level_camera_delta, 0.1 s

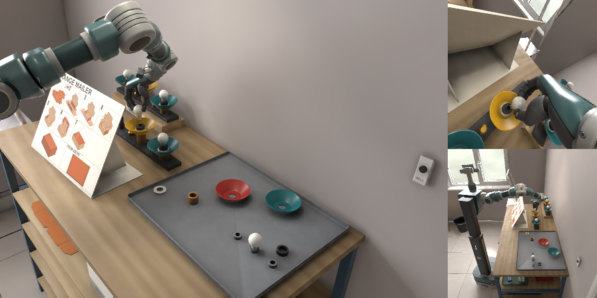R -280 624 1304, 0 100 -1, -89 0 45, 27, tips 15 26 124, 24 67 125, 6 68 125, -10 43 56, -22 42 51. Base. Camera 787, 2 52 86, 100 -3 0

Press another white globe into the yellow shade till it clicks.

R500501500500500500485t502521494i498489497m500488496r500500500l500500500 B500500500
